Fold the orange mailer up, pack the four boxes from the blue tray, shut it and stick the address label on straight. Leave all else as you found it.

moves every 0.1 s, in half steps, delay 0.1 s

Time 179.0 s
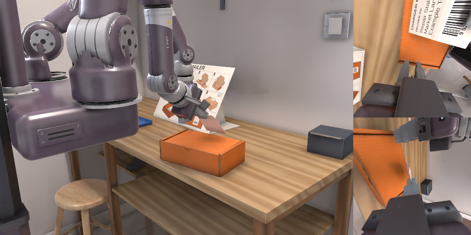C515 R521566494551558564536418545000e485465445 L505578521500600500437501422019e470464504

R502524504
R497528498
R491526488 L500500497
R485530480 L513500487
R482534478 L529500472
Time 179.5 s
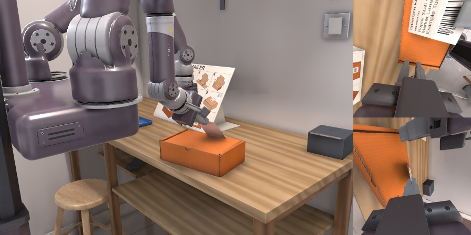C515 R521571494551558564536418545000e486470448 L505578521500600500437501422019e470464504

R483540479 L546500460
R486542482 L557502450
R490544484 L563504445
R491540488 L564506444
R493524492 L554518451
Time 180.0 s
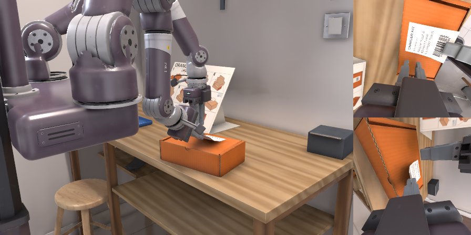C515 R517582489551558564536418545000e486480451 L518579511500600501437500422019e476468496

L538530464
L520536480
L509534492
L500530497
R499498502500500500512 L496524499
